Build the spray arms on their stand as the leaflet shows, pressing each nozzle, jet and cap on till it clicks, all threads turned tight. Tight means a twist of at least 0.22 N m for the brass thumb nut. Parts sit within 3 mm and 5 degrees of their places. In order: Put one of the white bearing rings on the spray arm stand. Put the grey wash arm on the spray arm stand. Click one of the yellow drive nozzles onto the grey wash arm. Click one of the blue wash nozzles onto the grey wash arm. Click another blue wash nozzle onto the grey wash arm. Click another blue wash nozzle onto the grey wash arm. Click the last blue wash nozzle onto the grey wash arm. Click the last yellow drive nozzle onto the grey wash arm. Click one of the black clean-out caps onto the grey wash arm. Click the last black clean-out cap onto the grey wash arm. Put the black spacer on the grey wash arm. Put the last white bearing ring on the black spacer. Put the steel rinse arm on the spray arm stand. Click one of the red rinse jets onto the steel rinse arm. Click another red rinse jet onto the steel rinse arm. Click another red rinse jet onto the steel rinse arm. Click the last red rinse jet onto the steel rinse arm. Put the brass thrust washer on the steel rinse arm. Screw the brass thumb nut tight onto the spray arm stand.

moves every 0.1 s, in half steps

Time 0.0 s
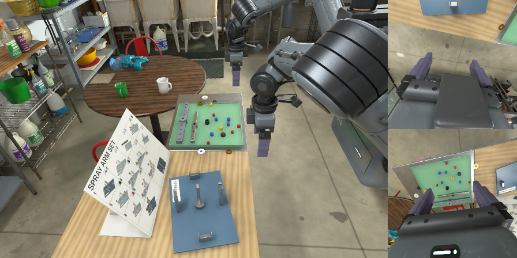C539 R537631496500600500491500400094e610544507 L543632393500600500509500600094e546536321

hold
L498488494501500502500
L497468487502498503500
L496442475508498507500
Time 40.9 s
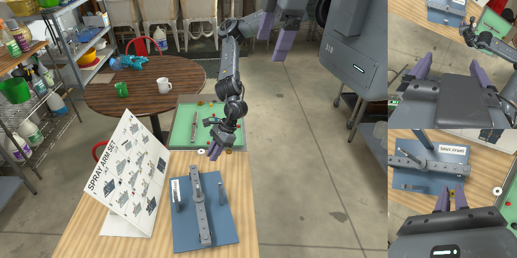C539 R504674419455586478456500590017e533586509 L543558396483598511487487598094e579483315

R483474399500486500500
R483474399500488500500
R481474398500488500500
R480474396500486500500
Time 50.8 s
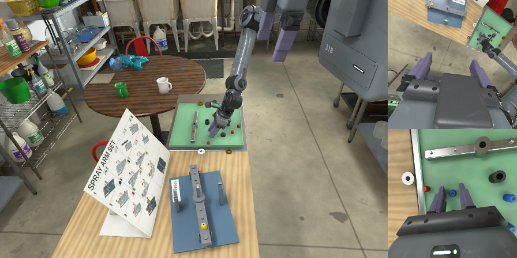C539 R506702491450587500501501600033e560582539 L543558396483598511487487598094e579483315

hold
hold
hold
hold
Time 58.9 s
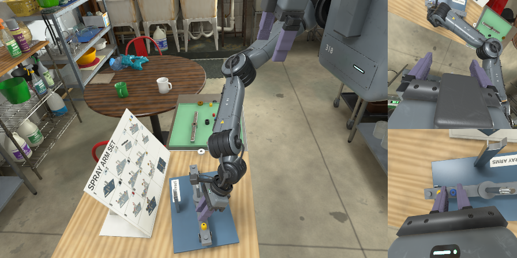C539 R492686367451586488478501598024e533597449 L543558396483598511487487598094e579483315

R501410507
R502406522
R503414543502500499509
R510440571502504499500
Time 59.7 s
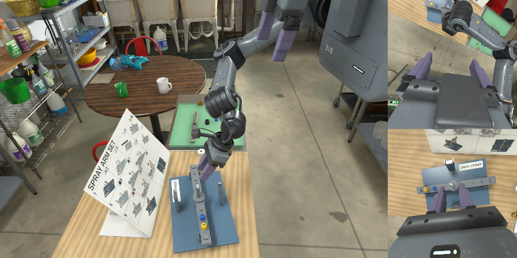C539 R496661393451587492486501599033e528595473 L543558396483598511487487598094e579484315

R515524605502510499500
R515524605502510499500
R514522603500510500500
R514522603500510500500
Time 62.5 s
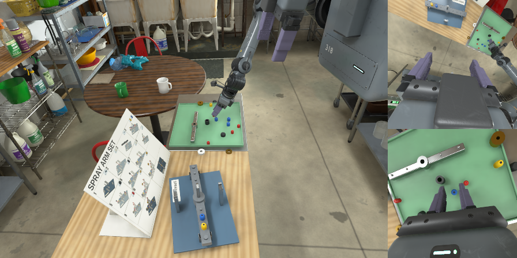C539 R514692521452587513526500597033e578570550 L543558396483598511487487598094e579483315

R498538501
R500544500e476526486
R500538500
R498524501
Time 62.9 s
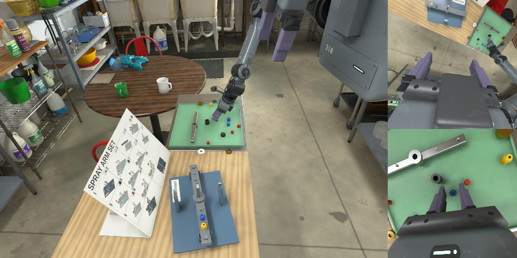C539 R514700522451586513526500597033e573575548 L543558396483598511487487598094e579483315

R503514500
hold
hold
R499500498500500500467
hold
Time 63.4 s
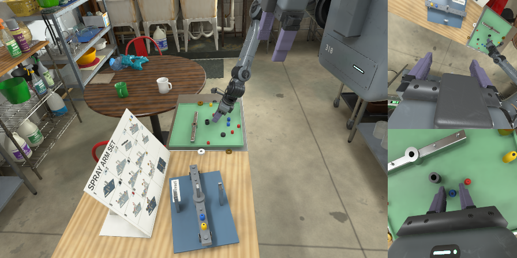C539 R514702522452587513526500597033e573576547 L543558396483598511487487598094e579483315

hold
hold
hold
hold
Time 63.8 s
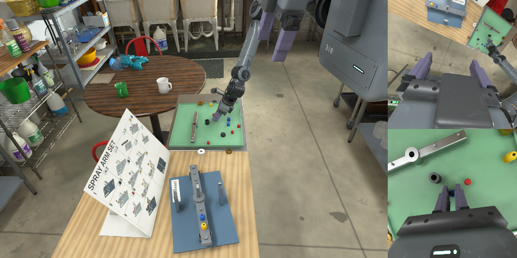C539 R514702522452587513526500597017e573576547 L543558396483598511487487598094e579483315

hold
hold
R500478500
R499454496
R496432485
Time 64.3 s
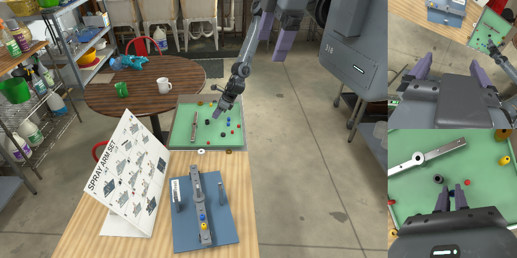C539 R514695521452587513526500597017e575573549 L543558396483598511487487598094e579483315

R494420466
R490428442500498500500
R487446421500496500500
R485464405500492500500
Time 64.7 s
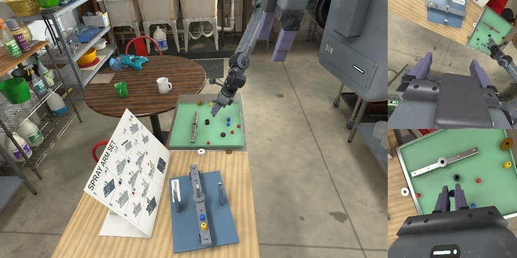C539 R512681507451586512524500597017e576568551 L543558396483598511487487598094e579483315

R482476402500488500500
R483484399499490498500
R483484397500492500500e441532467
R483482397500492500500
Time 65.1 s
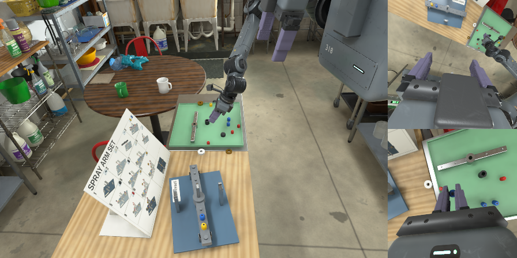C539 R508677484450586508516500599017e566574545 L543558396483598511487487598094e579483315

R483482399500492500500
R483484399500492500500
R484484398500492500500
R483482399500492500500
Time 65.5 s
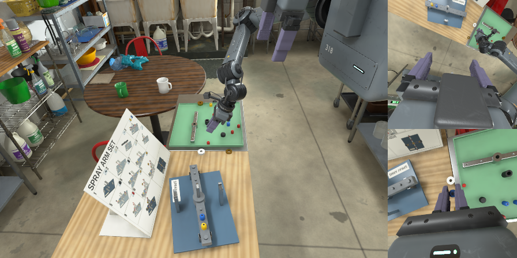C539 R505673462450586505510500599017e553583534 L543558396483598511487487598094e579483315

R484482401500492500500e437536422
R483484399500492500500
R483484399502492499500
R485484400502494499500
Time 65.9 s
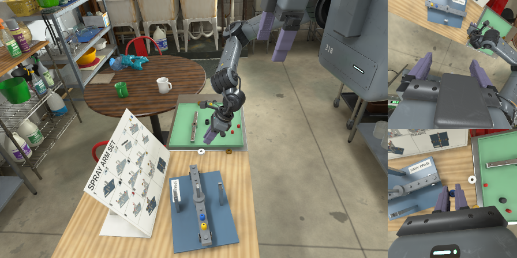C539 R501669440450587502504500600017e540591516 L543558396483598511487487598094e579483315

R484482398500494500500
R483482399500492500500
R484482401500492500500e463502407
R485484400500492500500e455476403
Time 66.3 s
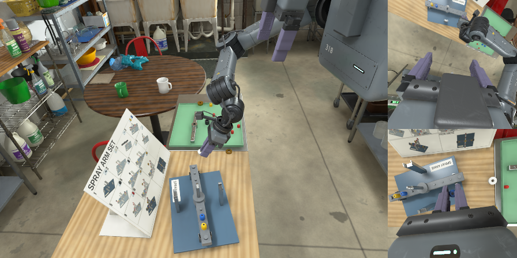C539 R497665418450587499499500600017e532594495 L543558396483598511487487598094e579483315

R484484398500492500500e450452400
R483482399500492500500e455444400
R483482399500492500500e472460405
R485490400499490498500e489482415
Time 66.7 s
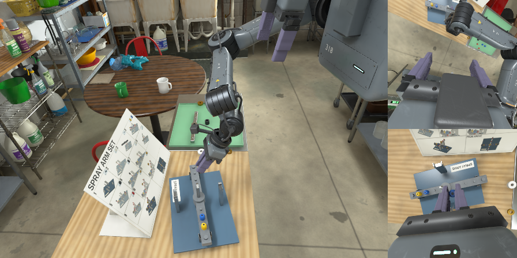C539 R494662395450587496492500600017e523585472 L543558396483598511487487598094e578483315

R487502401499488498500
R487528411500490500500
R489558427e522528437
R494580454
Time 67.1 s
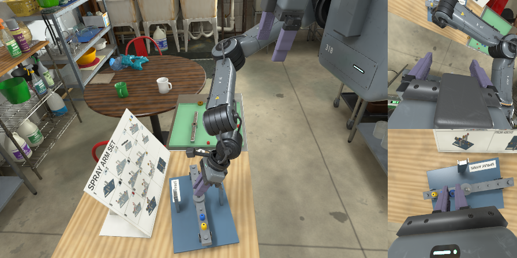C539 R491670377451587494487500599017e525586455 L543558396483598511487487598094e579483315

R497590480498500501500
R499578496
R501558502
R500532503
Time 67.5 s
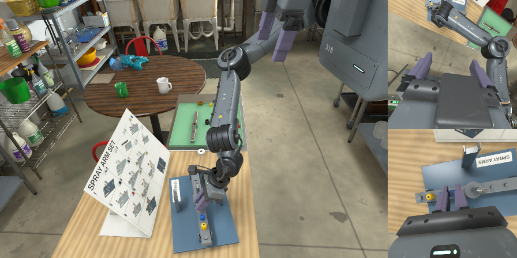C539 R491685376450587493487500599017e529592450 L543558396483598511487487598094e578483315

R500512503
hold
hold
R501504502
R501508502
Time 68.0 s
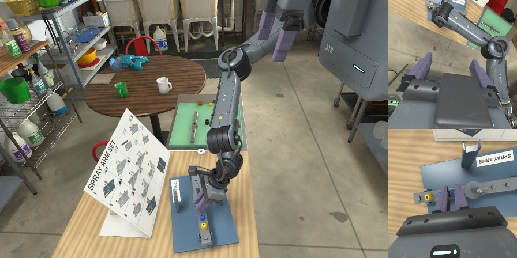C539 R491686376450587493487500599017e530593451 L543558396483598511487487598094e578483315

R501510502
R501512502
R501512502
R501512502
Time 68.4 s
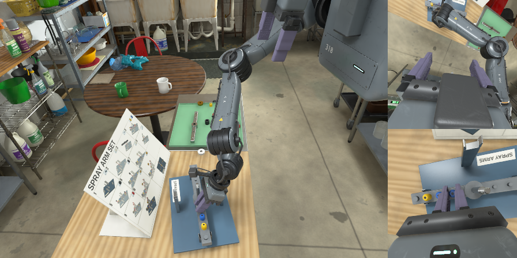C539 R491688376450586493487500599017e530594450 L543558396483598511487487598094e578483315

R501512502
hold
hold
R504518505
R505524506
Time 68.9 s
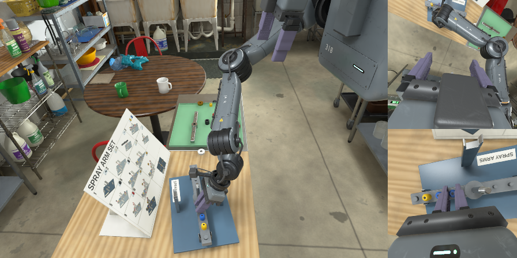C539 R491688376450586493487501599017e530594450 L543558396483598511487487598094e578483315

R506528508
R509532508
R510532510
R509524508
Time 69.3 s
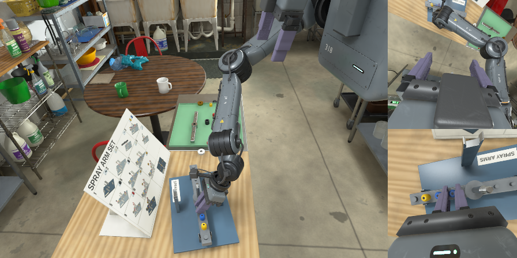C539 R491689376449586492487501599017e531595451 L543558396483598511487487598094e578483315

R505514506
R502502503
R501500502
hold
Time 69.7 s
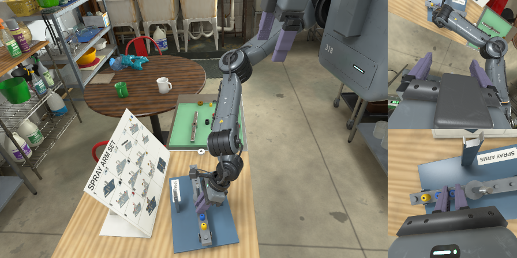C539 R491689376450586493487501599017e530594450 L543558396483598511487487598094e579483315

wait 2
R501500502502500499510
R501500502502500499507
hold
R501500502500500500500
hold
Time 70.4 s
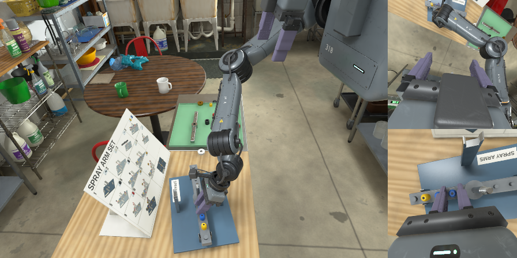C539 R491689376450587493487501599027e531594450 L543558396483598511487487598094e579483315

hold
hold
hold
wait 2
R500476500
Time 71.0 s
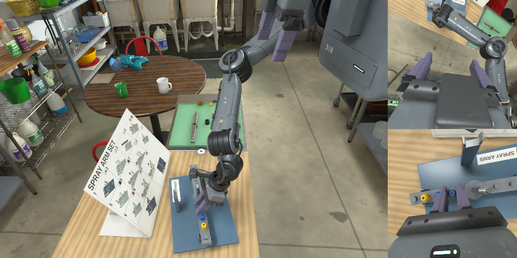C539 R491689376450587493487500599024e531594450 L543558396483598511487487598094e579483315

R500448500
R498422501
R502406506
R507404525
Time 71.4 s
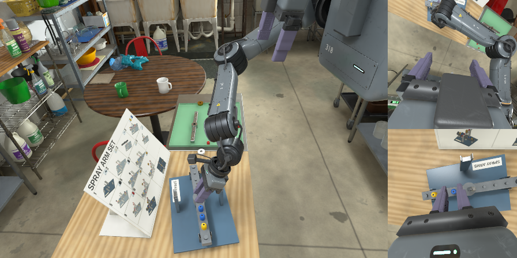C539 R491671377450586493487501599024e527589454 L543558396483598511487487598094e579483315

R512414549500500500509
R521446575502504499500
R526480596502506499500e486482574
R530506603500506500500e483464576
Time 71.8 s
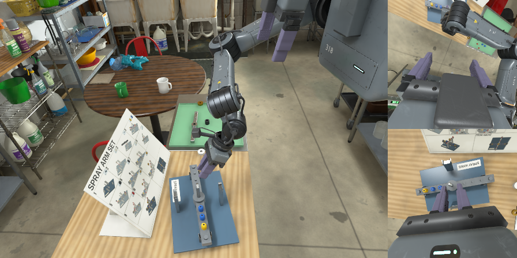C539 R496661394450586494489501599031e523585468 L543558396483598511487487598094e579483315

R529520606500506500500e490466579
R531526605502506499500e504488583
R533526604502506499500e515500587
R531526605502506499500
